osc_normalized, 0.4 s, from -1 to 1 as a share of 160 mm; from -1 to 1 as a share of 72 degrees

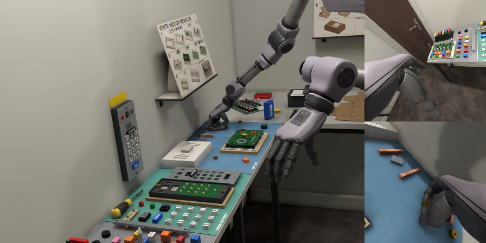R 288 -648 -2, 0 1 -100, 90 -44 0, 5, tips 16 31 109, 22 58 110, 5 43 75, -11 40 66, -27 38 60. L 593 424 283, 0 0 -100, -100 0 0, 96, tips 15 12 123, 26 -105 124, 5 -106 125, -16 -106 122, -40 -102 103. Base. Camera 1113 1197 706, -31 -90 -30, -93 36 -11

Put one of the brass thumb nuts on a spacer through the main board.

[-0.001, 0.042, 0.107, 0.000, 0.000, 0.037, 1.00, 0.006, 0.038, -0.020, -0.002, -0.030, -0.025, 0.000, 0.000, -0.027, 0.001, 0.000, -0.015, 0.000, 0.000, -0.020, 0.000, 0.000, 0.000, 0.000, 0.000, 0.000, -1.00, 0.000, 0.000, 0.000, 0.000, 0.000, 0.000, 0.000, 0.000, 0.000, 0.000, 0.000, 0.000, 0.000, 0.000, 0.000, 0.000, 0.000, 0.000]
